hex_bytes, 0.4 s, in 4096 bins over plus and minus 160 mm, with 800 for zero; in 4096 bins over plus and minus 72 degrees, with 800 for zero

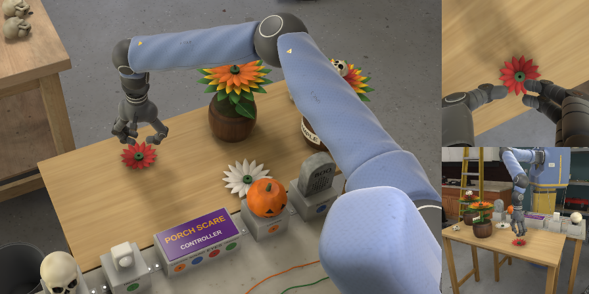R -204 1425 1247, 0 100 0, -99 0 15, 26, tips 0 -25 158, 15 23 160, -15 24 160. Base. Camera 1499, 2 76 65, 100 -2 0

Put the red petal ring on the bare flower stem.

85F88794B7FF7FE7F4D54800800800800800800800800800800800800
